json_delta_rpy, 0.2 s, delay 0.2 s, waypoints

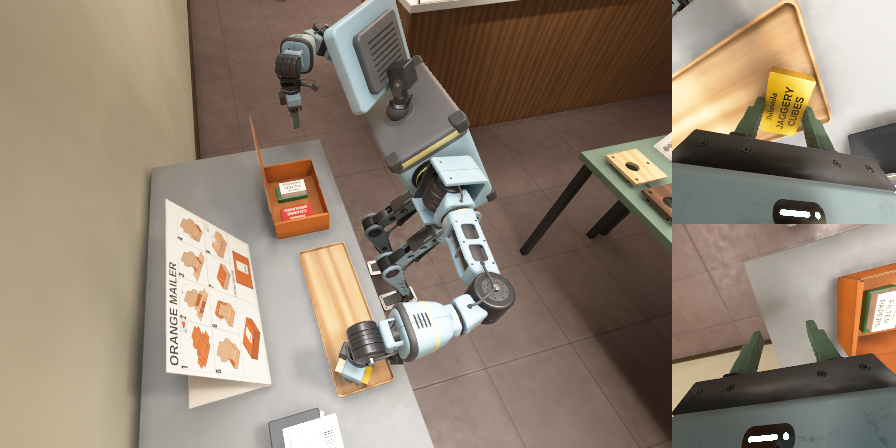R 418 -266 163, -1 1 -100, 0 100 1, 60. L 441 603 30, 6 -5 -100, 60 80 0, 51. Base. Camera 561 852 1000, -16 -58 -80, -97 26 1

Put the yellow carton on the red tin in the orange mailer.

{"right": {"position": {"x": 0.2, "y": 0.1, "z": -0.1}, "rotation": {"roll": 0.0, "pitch": -0.8, "yaw": -0.2}}, "left": {"position": {"x": 0.2, "y": -1.0, "z": 24.0}, "rotation": {"roll": 0.0, "pitch": 0.0, "yaw": -0.1}, "grip": 0.44}, "base": {"forward": -0.1, "left": -0.3, "turn_left": 0.0}}
